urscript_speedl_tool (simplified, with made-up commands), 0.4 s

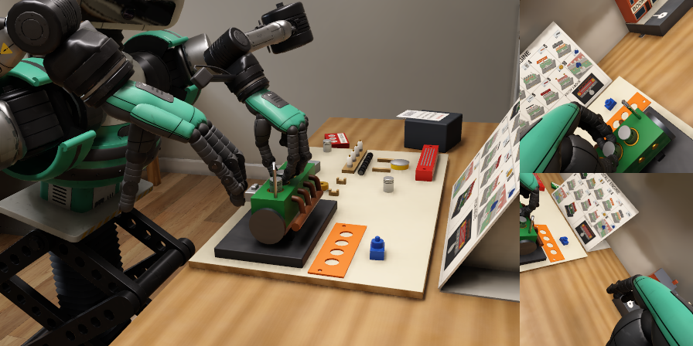R -99 229 582, 1 100 0, 99 -1 16, 96, tips 15 -12 123, 21 106 124, 4 106 125, -13 107 122, -28 104 102. L 19 322 906, 0 100 1, -86 -1 52, 12, tips 14 -32 124, 23 -59 125, 6 -59 125, -10 -43 56, -22 -42 51. Base. Camera 1256, -2 34 94, 100 6 0

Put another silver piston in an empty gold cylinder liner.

right: speedl(in_tool([0.000, 0.000, 0.000, 0.00, 0.00, 0.00]), a=5)
right: rq_move(0)
right: set_thumb([0.000, 0.000, 0.000])
right: set_index([0.000, 0.000, 0.000])
right: set_middle([0.000, 0.000, 0.000])
right: set_ring([0.000, 0.000, 0.000])
right: set_little([0.000, 0.000, 0.000])
left: speedl(in_tool([-0.001, -0.001, 0.016, 0.00, 0.00, 0.00]), a=5)
left: rq_move(255)
left: set_thumb([0.000, 0.000, 0.000])
left: set_index([0.001, 0.003, 0.000])
left: set_middle([0.000, 0.001, -0.002])
left: set_ring([0.000, 0.000, 0.000])
left: set_little([-0.002, -0.002, -0.002])
set_base([0.000, 0.000, 0.000])
